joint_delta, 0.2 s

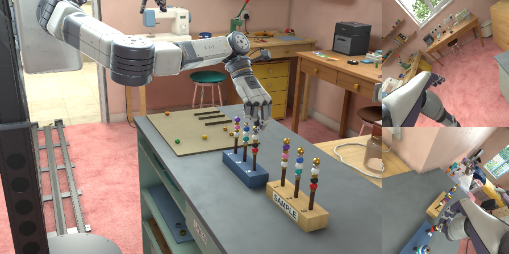R joints 59 71 -63 96 44 -97 102, 520 -532 173, 0 0 -100, 16 -99 0, 0, tips 23 41 123, 23 53 124, 6 58 125, -10 43 56, -22 42 51. L joints 80 73 -51 117 69 -96 52, 501 375 384, 0 0 -100, -96 -29 0, 96, tips 15 12 123, 21 -106 124, 4 -106 125, -13 -107 122, -28 -104 102. Torso joints 760. Base. Camera -22 -1452 591, 33 87 -37, 93 -36 0

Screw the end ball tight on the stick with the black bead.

R492521500521500543454500t498508497i499497499m500493497r500499500l501499501 L500500500499500501499500 B500500500
